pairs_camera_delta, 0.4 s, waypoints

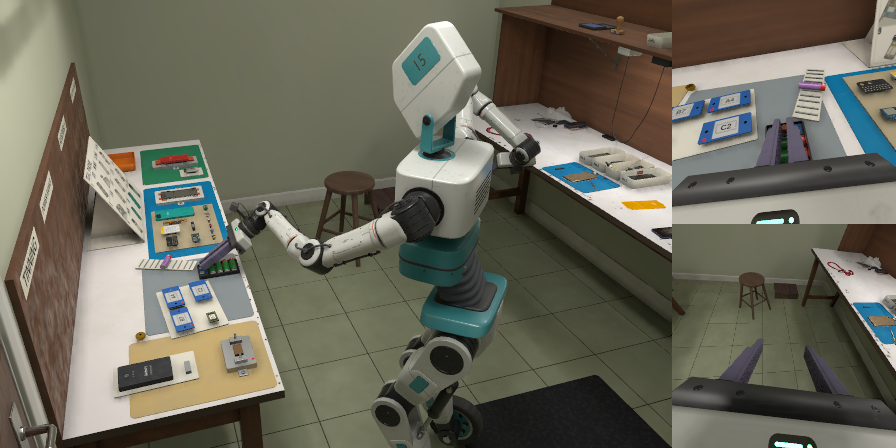R 615 -196 2248, -8 19 98, 99 -5 9, 76. L -415 126 1908, -78 63 7, -29 -45 84, 10. Base. Camera 1035, -1 -88 -47

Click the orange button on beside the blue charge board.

R: position x=+0 y=-1 z=+0 | L: position x=+0 y=+1 z=+0 rotation rx=+0.3 ry=+0.4 rz=-0.6 grip=+12 | base forward=+0 left=+0 turn_left=+0.0
